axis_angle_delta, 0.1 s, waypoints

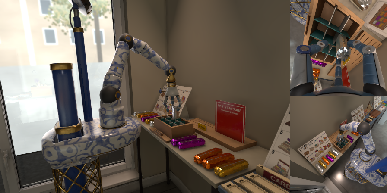R 475 35 157, 6 0 -100, 100 -1 6, 55, tips 0 -39 147, 30 16 148, -30 16 148. Base. Camera -108 -944 449, 36 92 -18, 93 -38 -5

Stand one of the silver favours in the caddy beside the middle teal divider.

position: -0.1 0.0 0.2; gripper: 5.8; thumb: 0.0 -0.2 0.0; index: 0.2 0.1 0.0; middle: -0.1 0.1 0.0
base: 0.0 0.1 0.0
